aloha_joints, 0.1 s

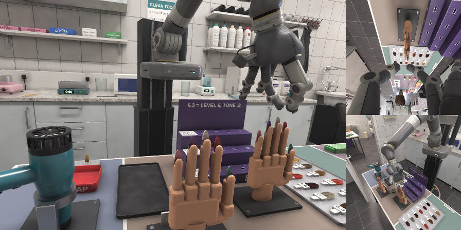R joints -9 45 -25 86 29 72 135, 707 19 279, 10 40 -91, -98 22 -2, 16, tips 0 -21 176, 30 124 157, 0 18 179, -30 122 159. Torso joints 897. Camera 998 -436 342, -86 45 -22, 45 89 5
[-0.150, 0.785, -0.440, 1.493, 0.513, 1.253, 2.349, 0.10, 0.000, -0.021, 0.176, 0.030, 0.124, 0.157, 0.000, 0.018, 0.179, -0.030, 0.122, 0.159, 0.897]

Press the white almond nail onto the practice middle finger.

[-0.139, 0.733, -0.427, 1.578, 0.580, 1.177, 2.297, 0.32, 0.000, -0.041, 0.176, 0.030, 0.125, 0.157, 0.000, 0.038, 0.178, -0.030, 0.126, 0.157, 0.897]
